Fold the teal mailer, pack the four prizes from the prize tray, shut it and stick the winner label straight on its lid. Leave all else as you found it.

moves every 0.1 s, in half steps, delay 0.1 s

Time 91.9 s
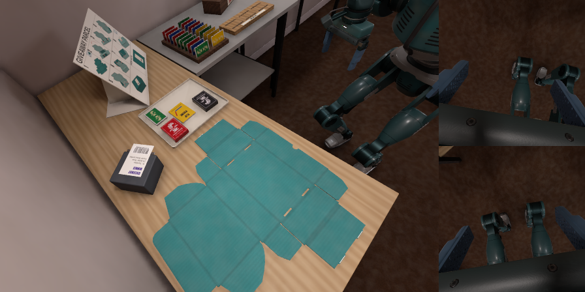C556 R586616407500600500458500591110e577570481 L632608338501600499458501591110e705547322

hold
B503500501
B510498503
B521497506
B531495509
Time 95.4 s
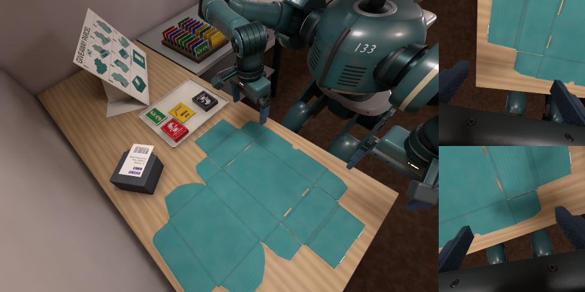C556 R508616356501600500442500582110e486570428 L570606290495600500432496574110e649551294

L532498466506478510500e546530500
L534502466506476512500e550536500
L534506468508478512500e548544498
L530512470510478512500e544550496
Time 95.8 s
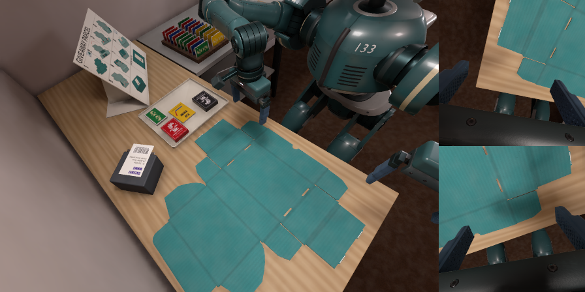C556 R508616356501600500442500582110e486570428 L578606283485599504422486560110e660560294

L526518474514478512500e540556494
L522524478516482512500e536564490
L516528484516484512500
L504532492516486512500e518572486
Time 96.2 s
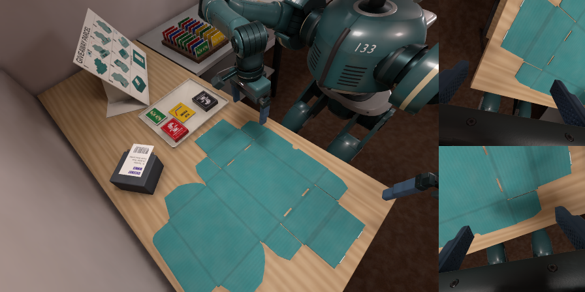C556 R508616356501600500442500582110e486570428 L583611278474596512416471546110e667574292

L492536500518490512500e506578482
L482536506518494510500e494572480
L472534514518498508500e484570476
L460532522516502506500
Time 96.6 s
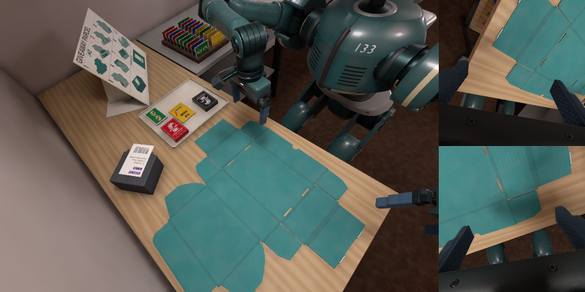C556 R508616356501600500442500582110e486570428 L580618278465591522417459537110e668587289

Re500500502 L450528528514506506500e458562472
L444522534512510504500e448552470
L438514540508512502500e436542470
L438512542504514500500e436532474
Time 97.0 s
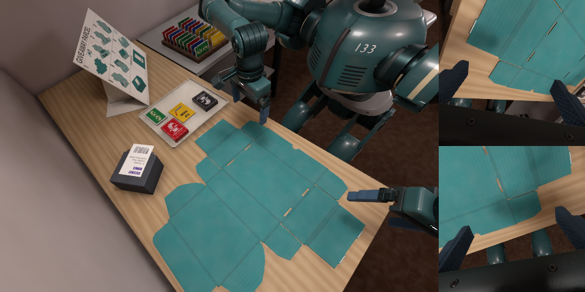C556 R508616356500600500442500582110e486570428 L569623285464587534420452537110e659600283

L440506546502516500500e430514476
L440500548498516498500e428506478
L444496548494516496500e424496480
L450494546492516496500e428490486
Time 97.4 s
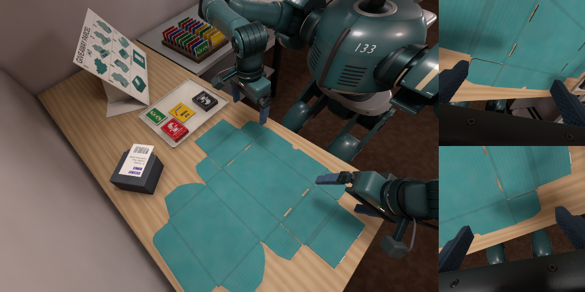C556 R508616356500600500442500582110e486570428 L554624296470588537425454548110e639604276

L454492544488516496500e428482490
L458492542486514494500e434472492
Re500508500 L466492536486512494500e442468496
L470490530484512496500e448468498
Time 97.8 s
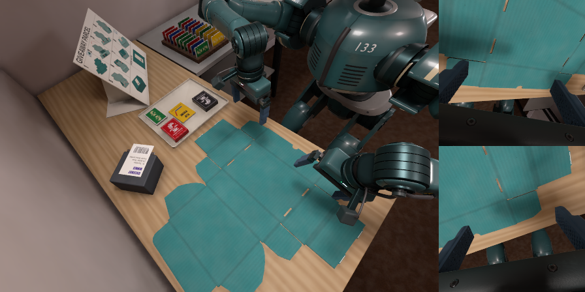C556 R508616357501600500442500582110e486570428 L545623304478592532428462559110e627601274

Re500500500 L474492526484510496500e454466502
L480494522484508496500e460464504
L484492518486506496500e468472504
L486492514488504496500e472478504
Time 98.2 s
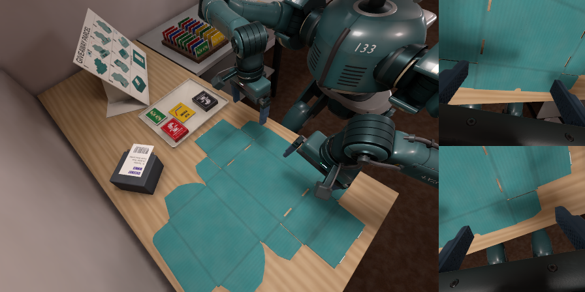C556 R508616356501600500442500582110e486570428 L540621309483596522432473568110e617593274

L490496510490504498500e480482504
L494496506492504498500e486482504
L496498504
L498498502498500500500
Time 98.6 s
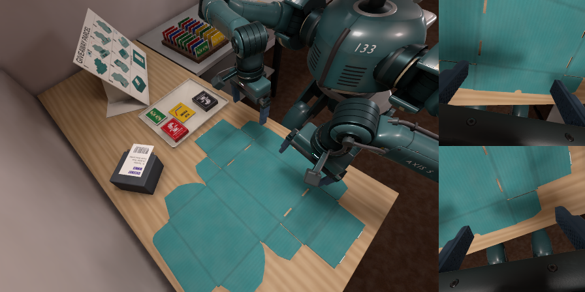C556 R508616356501600500442500582110e486570428 L538620311486598516433479571110e612589275

hold
hold
hold
R500510492498498498486 L498510500500500500486
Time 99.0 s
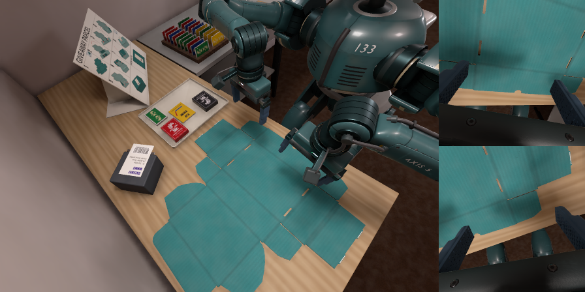C556 R508616356501600500442500582110e486570428 L538620312486598515433479571110e611588275

R498522482496496496472 L498518498500500500472
R498526480494494494500 L498520498
R500524480494494494468 L498520498500500500468
R498524480494496496500 L498520498
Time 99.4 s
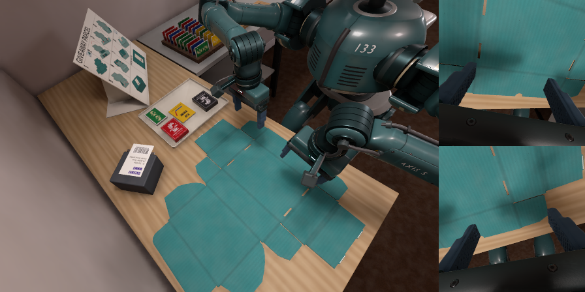C556 R508620353504600497440505580087e485573427 L537624311486598515433479571087e611590275

R498526480494496496472 L498518498500500500472
R498524480494494496500 L498518498
R498524480494494496476 L498518498500500500476
R500524480492496496500 L500520498
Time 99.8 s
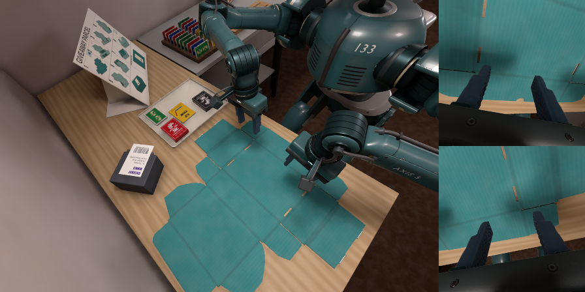C556 R508626348508599493437510577051e484577425 L537628311486598515433479571051e611592275

R498524482492496496480 L500520498500500502480
R498524482494494496500 L498520498
R498524480494494494480 L498520500500500500480
R498524480494496494500 L498520500
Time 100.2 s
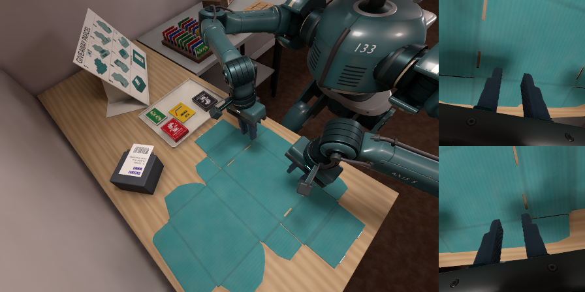C556 R507631344511599488434516574022e484582424 L537632310485598515433479571022e612594275

R498522482494496496500 L498518498
R500514488
L500502500
hold
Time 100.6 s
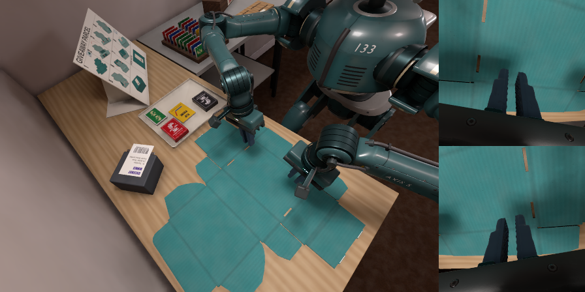C556 R507635341514598485433520571011e483585422 L536635310486598515433479571011e612595275

L500500500
R500504500 L500504498
R506528498 L504528496e510506498
R512552494 L510552494500502500500e518512496
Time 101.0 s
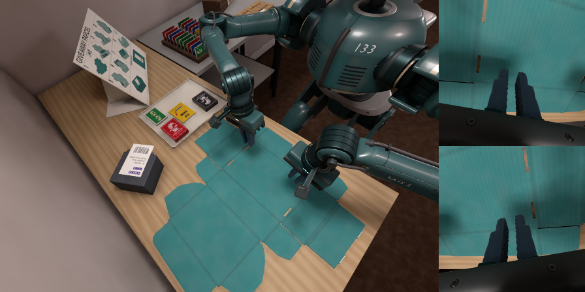C556 R508638341514598485433521572011e483587422 L537638310485598515433479571011e613596275

R514556494500502500500 L512556494
R510546496 L508546496
R506534498 L504534498
R502524500 L502524500
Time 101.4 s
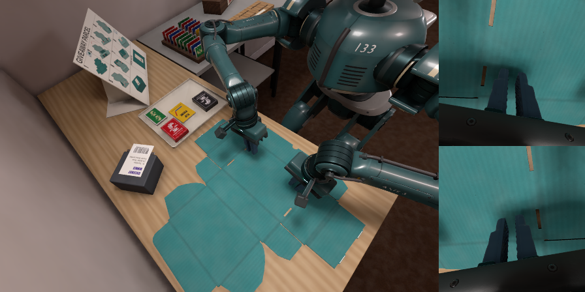C556 R510647340514598485434520572011e483591421 L538647309486598515434479572011e616599274

R500510500 L502512500
hold
hold
R500504500 L498504500
R500508500e500494502 L498506500
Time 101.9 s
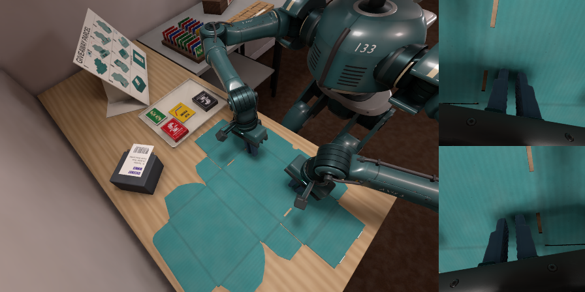C556 R510650340514598485434521572011e483592421 L539650309486598515434479572011e616600274

Re500494502 L500506500
hold
hold
R500504500
